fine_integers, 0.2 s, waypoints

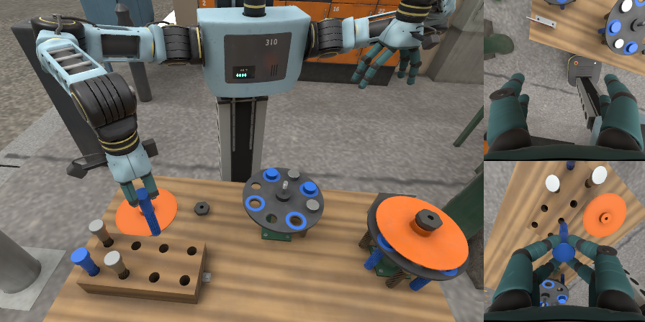R 483 -329 1025, 0 0 -100, -93 -36 0, 7, tips 19 -12 129, 19 11 130, -19 9 130, -19 -11 130. L 329 271 1162, 0 0 -100, 0 -100 0, 112, tips 19 66 131, 19 -66 131, -19 -66 131, -19 66 131. Base. Camera 845 -198 1441, -70 15 -69, 19 98 2
48295,-32891,102474,25934,-17716,41,676,1911,-1175,12947,1857,1121,13025,-1857,948,12968,-1857,-1112,12984,32914,27144,116225,-31414,-2,18,11170,1857,6611,13104,1857,-6606,13105,-1857,-6606,13105,-1857,6613,13102,0,0,0

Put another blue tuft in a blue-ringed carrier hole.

49210,-26073,103951,25947,-17723,-13,0,1813,-116,12470,1857,-851,12037,-1857,-826,11991,-1857,793,12019,32909,27150,116224,-31421,-2,18,11170,1857,6611,13104,1857,-6606,13105,-1857,-6606,13105,-1857,6614,13101,14,-7,-1
